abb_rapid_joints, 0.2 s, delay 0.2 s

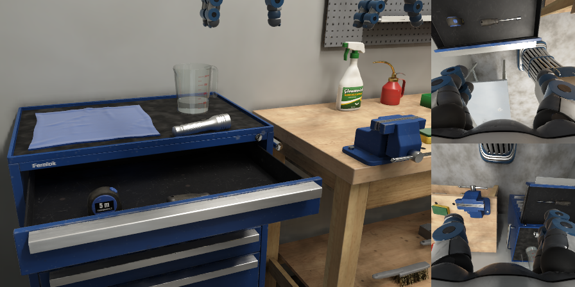R joints -31 38 15 73 -23 85 -41, 439 87 1273, 0 0 -100, 0 100 0, 115, tips 0 -72 116, 15 70 117, -15 70 117. L joints 13 15 -9 74 -17 83 66, 431 438 1284, 1 2 -100, -6 -100 -2, 100, tips 0 63 117, 15 -60 118, -15 -60 118. Torso joints 283. Camera -266 764 1319, 87 -34 -35, -36 -93 1
T_ROB_R: MoveAbsJ [-31.0,38.3,14.7,72.9,-23.5,84.9,-40.9], vmax, fine, tool0;
T_ROB_R: g_MoveTo 114.6;
T_ROB_R: Set_thumb [0.0,-71.6,115.8];
T_ROB_R: Set_index [15.3,70.4,117.4];
T_ROB_R: Set_middle [-15.3,70.4,117.4];
T_ROB_L: MoveAbsJ [13.1,14.8,-9.3,73.9,-17.0,83.3,65.6], vmax, fine, tool0;
T_ROB_L: g_MoveTo 100.4;
T_ROB_L: Set_thumb [0.0,62.6,116.5];
T_ROB_L: Set_index [15.2,-60.4,117.9];
T_ROB_L: Set_middle [-15.2,-60.4,117.9];
Set_torso [283.3];

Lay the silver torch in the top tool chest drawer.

T_ROB_L: MoveAbsJ [11.9,19.9,-7.4,74.4,-20.6,74.4,57.2], vmax, fine, tool0;
T_ROB_L: g_MoveTo 68.2;
T_ROB_L: Set_thumb [0.0,45.4,116.0];
T_ROB_L: Set_index [15.2,-42.7,117.3];
T_ROB_L: Set_middle [-15.2,-42.7,117.3];
